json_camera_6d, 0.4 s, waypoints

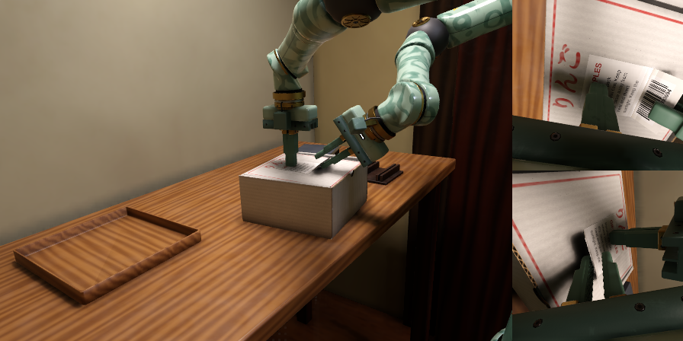R 144 -25 834, -66 46 60, -53 -85 6, 13. L 78 -23 875, 6 96 29, 84 11 -53, 0. Base. Camera 352, -6 -96 -29
{"right": {"position": [0.144, -0.025, 0.834], "rotation": [-0.535, 0.275, -0.799, -0.530, -0.846, 0.063], "gripper": 0.013}, "left": {"position": [0.078, -0.023, 0.875], "rotation": [0.536, -0.272, 0.799, 0.842, 0.108, -0.529], "gripper": 0.000}, "base": [0.000, 0.000, 0.000]}

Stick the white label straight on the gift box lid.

{"right": {"position": [0.149, -0.030, 0.832], "rotation": [-0.536, 0.275, -0.798, -0.529, -0.846, 0.063], "gripper": 0.013}, "left": {"position": [0.078, -0.022, 0.875], "rotation": [0.536, -0.272, 0.799, 0.842, 0.108, -0.528], "gripper": 0.000}, "base": [0.000, 0.000, 0.000]}
